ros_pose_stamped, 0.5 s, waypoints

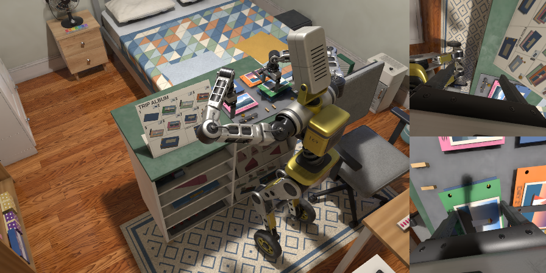R 458 -267 891, 0 1 -100, 100 -8 0, 97. L 340 229 1103, 0 0 -100, 98 -19 0, 102. Base. Camera -494 1079 2245, 51 -43 -75, -67 -74 -3
right_pose: {position: {x: 0.4581, y: -0.2675, z: 0.8915}, orientation: {x: -0.736, y: -0.677, z: -0.004, w: 0.001}}
right_gripper: {position: 0.0971}
left_pose: {position: {x: 0.3402, y: 0.2294, z: 1.1028}, orientation: {x: -0.771, y: -0.636, z: 0.000, w: 0.001}}
left_gripper: {position: 0.1019}
base: {forward: 0.0000, left: 0.0000, turn_left: 0.000}

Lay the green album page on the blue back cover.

right_pose: {position: {x: 0.4581, y: -0.2676, z: 0.8669}, orientation: {x: -0.736, y: -0.677, z: -0.004, w: 0.001}}
right_gripper: {position: 0.0870}
left_pose: {position: {x: 0.3401, y: 0.2294, z: 1.1028}, orientation: {x: -0.771, y: -0.636, z: 0.000, w: 0.001}}
